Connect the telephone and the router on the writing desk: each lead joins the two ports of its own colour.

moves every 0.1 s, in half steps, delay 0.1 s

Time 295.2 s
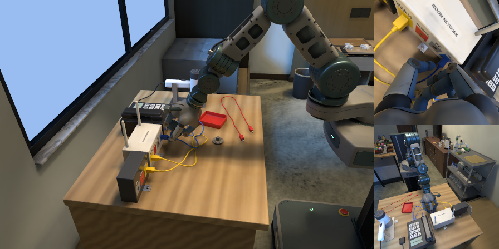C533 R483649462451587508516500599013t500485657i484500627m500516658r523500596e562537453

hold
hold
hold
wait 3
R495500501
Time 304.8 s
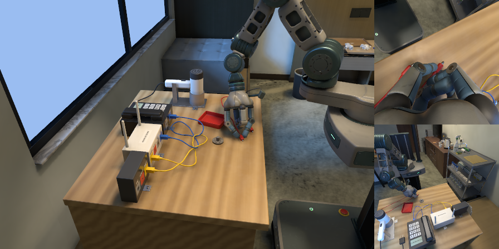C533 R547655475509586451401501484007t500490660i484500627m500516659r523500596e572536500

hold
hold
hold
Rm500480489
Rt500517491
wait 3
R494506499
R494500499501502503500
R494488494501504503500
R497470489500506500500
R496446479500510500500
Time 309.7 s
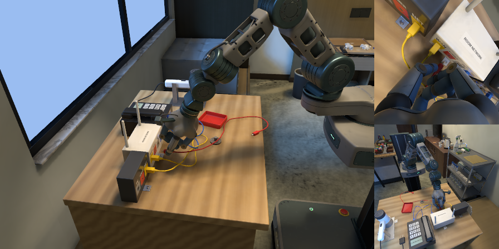C533 R483647441459591506519502598007t500492660i484500627m500518659r523500596e561538447

hold
hold
hold
hold
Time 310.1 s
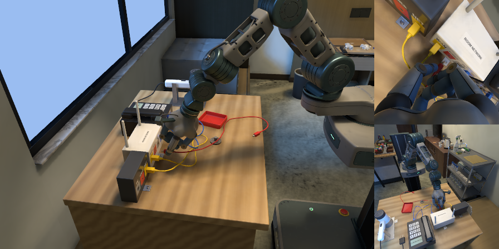C533 R483647441459591506519502598007t500492660i484500627m500518659r523500596e561538447

hold
hold
hold
hold
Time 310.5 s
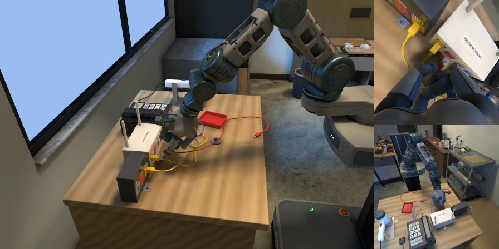C533 R483647441459591506519502598007t500492660i484500627m500518659r523500596e561538447

hold
hold
hold
hold
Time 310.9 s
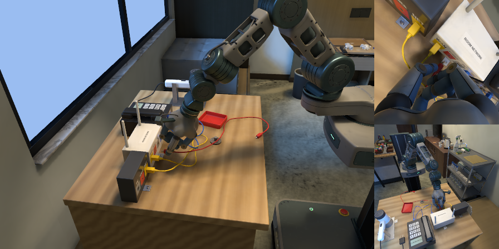C533 R483647441459591506519502598007t500492660i484500627m500518659r523500596e561538447

R490498501
R478496501
R476496502
R480498502
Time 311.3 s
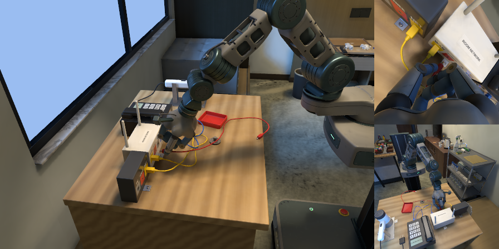C533 R480647441459591506519502598007t500492660i484500627m500518659r523500596e560539447

R483498502
R485498503
R486500504500502500500
R486500504
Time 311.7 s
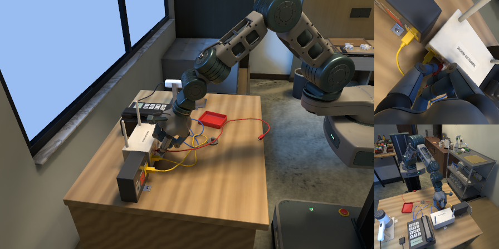C533 R477646442459591506518501598007t500492660i484500627m500518659r523500596e558541447

R486502504
hold
hold
hold
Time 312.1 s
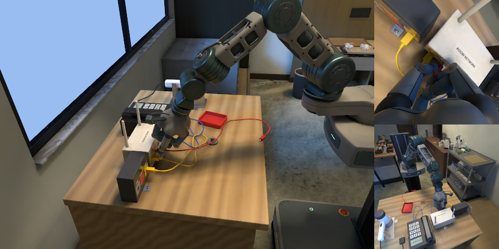C533 R477646442460591507519501598007t500492659i484500627m500518659r523500596e557541447

hold
hold
hold
hold
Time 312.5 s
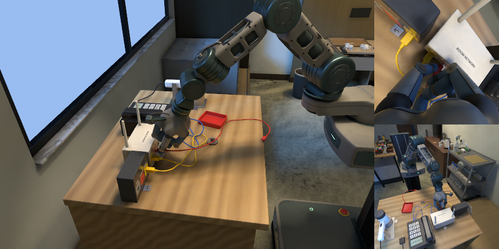C533 R476646442460591507519501598007t500492659i484500627m500518659r523500596e557541447

hold
hold
hold
hold
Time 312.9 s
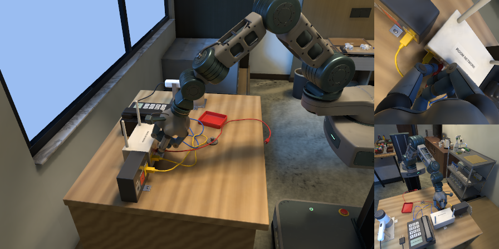C533 R476647442460591507519501598007t500492659i484500627m500518659r523500596e557542447

hold
hold
hold
hold
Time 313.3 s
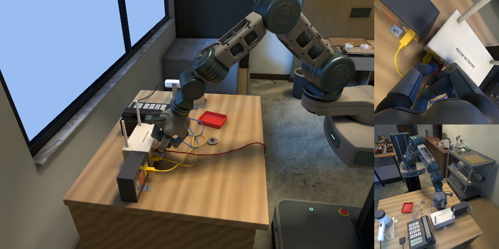C533 R476646442460591507519501598007t500492659i484500627m500518659r523500596e557542447

hold
Rt500506496m500493496
Rt500488499m500509500
hold
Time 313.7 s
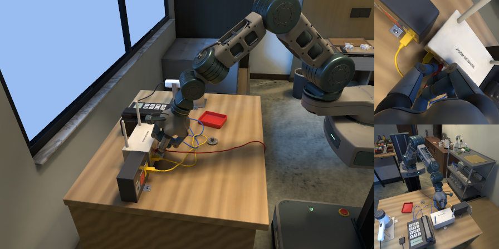C533 R476646442460591507519501598007t500492659i484500627m500518659r523500596e557542447

Rt500488499m500509500
Rt500494500m500504500
Rt500499501m500499499
Rt500502502m500497500
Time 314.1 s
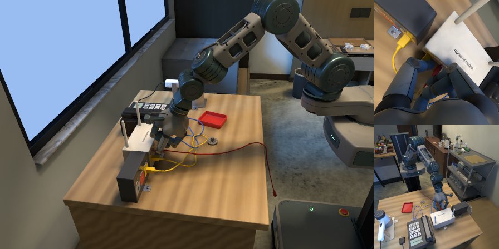C533 R475647442459591507520502598028t500480658i484500627m500527659r523500596e557542448

Rt500505503
Rt500506502m500498500
Rt500504501
Rt500500498
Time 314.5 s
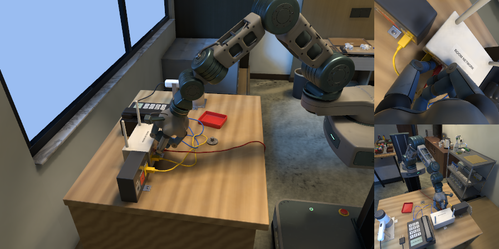C533 R475647442459591507519502598021t500484661i484500627m500524659r523500596e557542448

Rt500497498m500500499
Rt500496498
Rt500497499
hold
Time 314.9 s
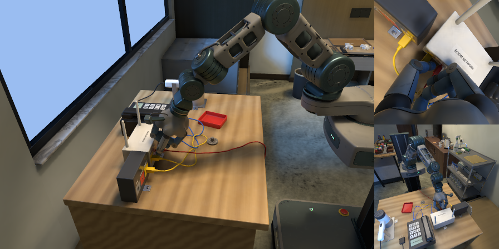C533 R475647442459591507519502598021t500483659i484500627m500524658r523500596e557542447

hold
hold
hold
hold
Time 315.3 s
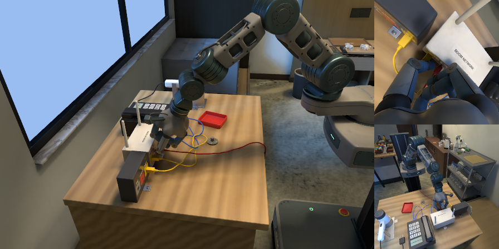C533 R475647442459591507519502598023t500482658i484500627m500524658r523500596e557542447

R509504501501498505500
R521508500503496511500
R527510502505496512500
R522510501506496510500t500500499
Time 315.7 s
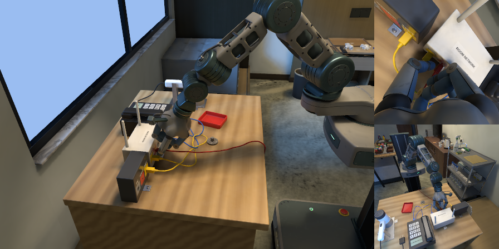C533 R477647442455589507518501598023t500482658i484500627m500524658r523500596e558540447

R513506501503496506500
hold
hold
R500502500
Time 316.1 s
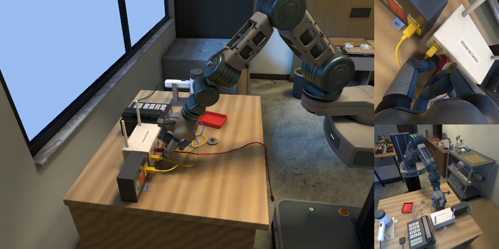C533 R480649442451587508516500599023t500482657i484500627m500524658r523500596e560539446

hold
hold
hold
Rt500508501m500492501
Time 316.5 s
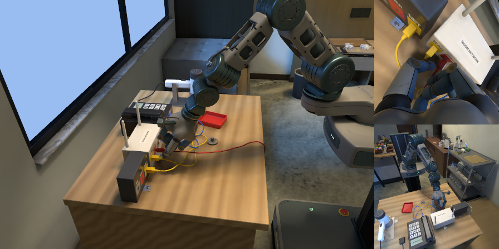C533 R480649442451587508516500599023t500482657i484500627m500524658r523500596e560539446

hold
Rt500507500m500492500
Rm500488497
hold
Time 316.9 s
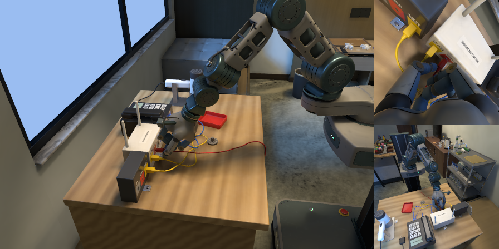C533 R480649442451587508516500599010t500489658i484500627m500518659r523500596e560539446

hold
Rt500502500m500492498
Rt500503499m500489496
Rt500504498m500487494
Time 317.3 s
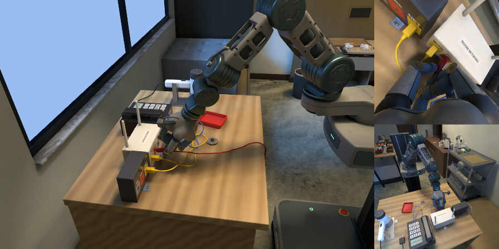C533 R480649442451587508516500599003t500489658i484500627m500511658r523500596e560539446

Rt500505497m500485492
Rt500507496m500484491
Rt500508495m500486491
hold
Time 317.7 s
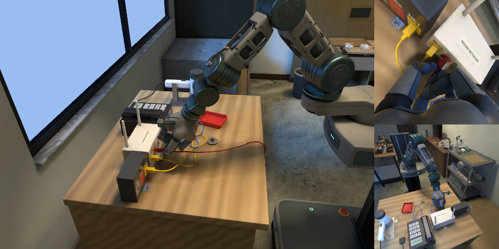C533 R480649442451587508516500599000t500489658i484500627m500508657r523500596e560539446

hold
hold
R495498501
R489498503
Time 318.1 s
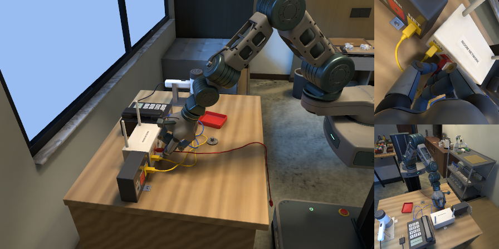C533 R480649442451587508516500599000t500489657i484500627m500508657r523500596e560539446

R485498505
R480496507501502503500t500502500m500500499
R475496507t500503500
R473498507t500505500
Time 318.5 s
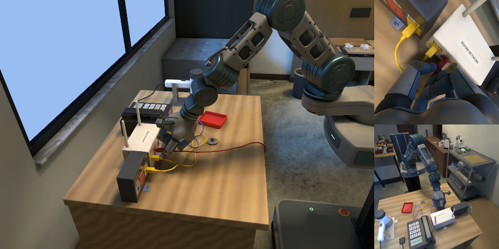C533 R479649442452587508516500599000t500489657i484500627m500508656r523500596e559540446

Rt500506500m500497500
Rt500506499m500495499
R479494509t500506498m500491498
hold
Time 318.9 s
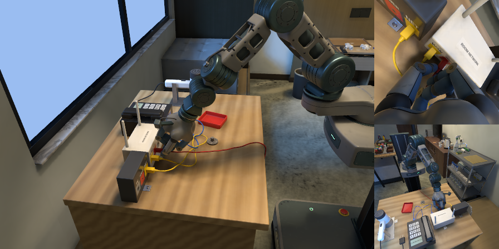C533 R478649442452587508516499599001t500491659i484500627m500511658r523500596e558541446

hold
hold
hold
hold
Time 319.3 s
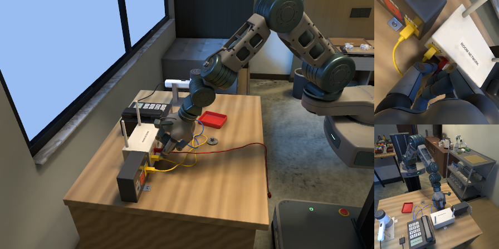C533 R478649443452588508516499599001t500490660i484500627m500510659r523500596e558541447

hold
hold
hold
hold
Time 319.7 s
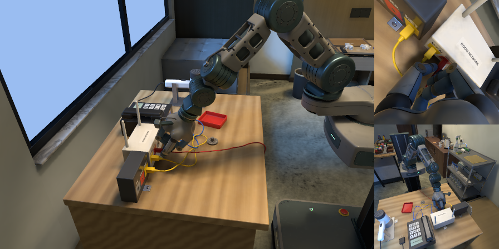C533 R478649443452588508516499599001t500490660i484500627m500510659r523500596e558541447

hold
hold
hold
R485494505
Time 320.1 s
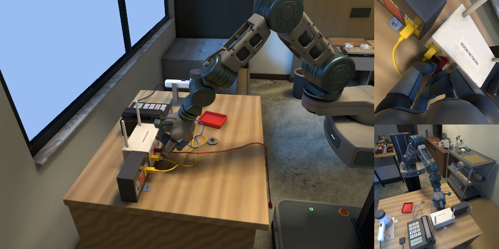C533 R478649443452588508516499599001t500490660i484500627m500510659r523500596e558541447

R492496502
R497498501
R503500499
hold
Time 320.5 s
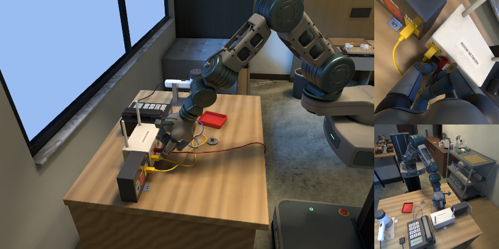C533 R479650443451587508516500599001t500490660i484500627m500510659r523500596e559540446

R502500501t500500496m500498497
Rt500497496m500500498
Rt500495497m500501498
R501498498t500500496m500498497
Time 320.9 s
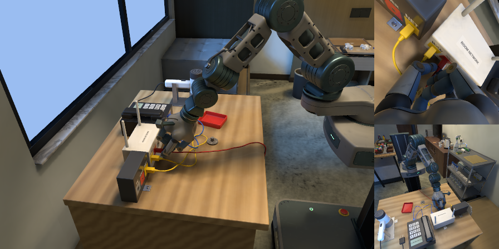C533 R479650443450586509516500599003t500488658i484500627m500510658r523500596e559540446

R500498500t500503499m500494495
Rt500504501m500491495
Rt500503503m500488494
Rt500505503m500488496
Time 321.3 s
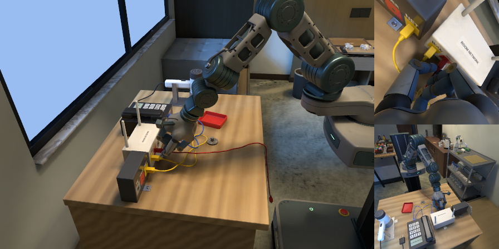C533 R479650443451586509516500599003t500488656i484500627m500510656r523500596e559540446

Rt500507502m500489497
Rt500489501m500508500
Rt500488499m500509500
Rt500488499
